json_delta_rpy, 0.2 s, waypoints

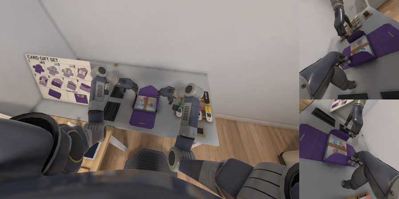R 482 -19 61, 11 4 -99, 44 90 9, 61, tips 15 9 124, 21 84 125, 4 85 125, -12 86 121, -27 87 109. L 500 221 61, 10 -6 -99, -26 96 -8, 60, tips 15 -9 124, 21 -84 125, 4 -85 125, -12 -86 122, -27 -87 109. Base. Head 10 57. Camera 102 13 643, 53 9 -84, 17 -98 0

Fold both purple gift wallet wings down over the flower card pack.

{"right": {"position": {"x": 1.7, "y": 15.5, "z": -4.5}, "rotation": {"roll": 1.7, "pitch": -1.2, "yaw": 2.0}, "thumb": {"thumb_x": -0.4, "thumb_y": -0.3, "thumb_z": 0.0}, "index": {"index_x": 0.0, "index_y": -0.3, "index_z": 0.0}, "middle": {"middle_x": 0.0, "middle_y": 0.1, "middle_z": 0.0}, "ring": {"ring_x": 0.0, "ring_y": -0.1, "ring_z": 0.0}, "little": {"little_x": 0.1, "little_y": 0.2, "little_z": 0.2}}, "left": {"position": {"x": 0.9, "y": -16.2, "z": -3.7}, "rotation": {"roll": -1.9, "pitch": -0.8, "yaw": -2.0}, "thumb": {"thumb_x": 0.4, "thumb_y": 0.0, "thumb_z": 0.0}, "index": {"index_x": 0.0, "index_y": -0.5, "index_z": -0.2}, "middle": {"middle_x": 0.0, "middle_y": -0.6, "middle_z": 0.0}, "ring": {"ring_x": 0.0, "ring_y": -0.7, "ring_z": 0.0}, "little": {"little_x": 0.0, "little_y": -0.2, "little_z": -0.2}}, "base": {"forward": 0.0, "left": 0.1, "turn_left": 0.0}}
